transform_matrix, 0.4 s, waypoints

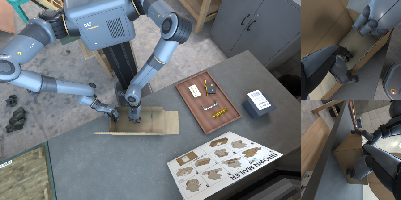R 465 -138 836, 63 -1 -78, 20 97 15, 4, tips 17 30 123, 24 50 125, 6 52 122, -14 64 120. L 463 2 832, -31 17 -94, -82 45 35, 62, tips 17 -9 123, 27 -88 123, 6 -87 124, -16 -82 121. Base. Camera 770 68 1690, -38 5 -92, 30 95 -7
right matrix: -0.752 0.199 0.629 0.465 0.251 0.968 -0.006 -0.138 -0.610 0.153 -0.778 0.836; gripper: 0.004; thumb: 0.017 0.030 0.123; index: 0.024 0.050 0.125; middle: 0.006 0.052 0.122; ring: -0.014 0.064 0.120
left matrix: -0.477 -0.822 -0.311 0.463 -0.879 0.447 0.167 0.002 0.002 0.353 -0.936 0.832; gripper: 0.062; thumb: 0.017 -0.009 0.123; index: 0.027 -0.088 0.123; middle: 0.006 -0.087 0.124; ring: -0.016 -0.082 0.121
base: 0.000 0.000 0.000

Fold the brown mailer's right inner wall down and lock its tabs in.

right matrix: -0.735 0.194 0.650 0.468 0.246 0.969 -0.011 -0.139 -0.632 0.152 -0.760 0.823; gripper: 0.000; thumb: 0.018 0.043 0.119; index: 0.023 0.038 0.120; middle: 0.006 0.053 0.123
left matrix: -0.485 -0.804 -0.344 0.456 -0.875 0.444 0.196 0.006 -0.005 0.395 -0.918 0.818; gripper: 0.047; thumb: 0.017 -0.014 0.124; index: 0.027 -0.087 0.125; middle: 0.006 -0.088 0.124
base: 0.000 0.000 -0.001
